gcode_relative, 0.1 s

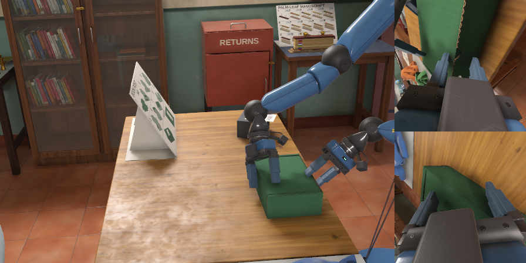R 637 35 68, 4 61 -79, 45 -72 -53, 94. L 481 43 67, 74 -6 -67, -66 5 -75, 42. Base. Camera 998 1218 788, -12 -91 -41, -99 15 -4

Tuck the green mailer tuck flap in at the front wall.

T1 G91 G1 X0.0 Y0.1 Z6.8
T2 G91 G1 X-5.9 Y-0.1 Z6.5 A0.0 B0.0 C0.0 S42.0
